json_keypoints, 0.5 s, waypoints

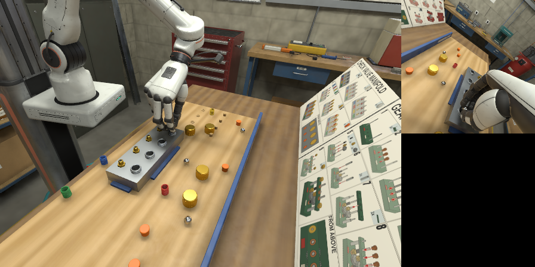R 531 -175 84, -1 -1 -100, -33 -94 1, 6, tips 21 53 177, 34 80 178, 8 80 178, -14 61 79, -31 60 72. Base. Camera 694 -722 454, -10 81 -58, 99 16 6
{"arm": {"points": [532.1, -174.6, 204.2, 535.6, -163.0, 84.1, 527.1, -187.5, 84.3], "thumb": [20.6, 53.1, 176.7], "index": [34.1, 80.1, 178.1], "middle": [8.3, 80.5, 178.0], "ring": [-14.0, 61.3, 79.4], "little": [-31.3, 59.8, 71.8]}, "base": [0.0, 0.0, 0.000]}

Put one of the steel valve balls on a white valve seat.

{"arm": {"points": [532.1, -175.0, 200.5, 536.5, -161.2, 80.4, 526.4, -190.2, 80.6], "thumb": [20.5, 50.0, 176.8], "index": [34.3, 82.0, 177.8], "middle": [8.3, 82.5, 177.8], "ring": [-14.2, 61.7, 79.1], "little": [-30.7, 59.8, 71.7]}}
